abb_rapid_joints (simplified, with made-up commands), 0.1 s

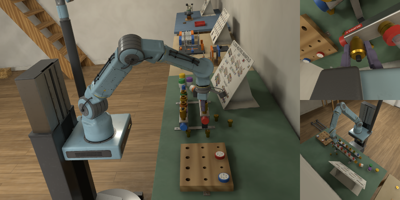R joints 33 41 48 96 -53 70 -158, 585 -15 960, -1 1 -100, 26 97 1, 31. Torso joints 488. Base. Camera 536 -1172 1591, -15 89 -44, 99 11 -11
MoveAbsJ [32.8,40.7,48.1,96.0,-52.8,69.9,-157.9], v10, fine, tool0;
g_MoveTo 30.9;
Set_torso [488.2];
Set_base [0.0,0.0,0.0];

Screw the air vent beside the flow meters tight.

MoveAbsJ [32.8,40.6,47.8,96.2,-52.5,69.5,-156.5], v20, fine, tool0;
g_MoveTo 0.0;
Set_base [0.0,0.1,0.0];
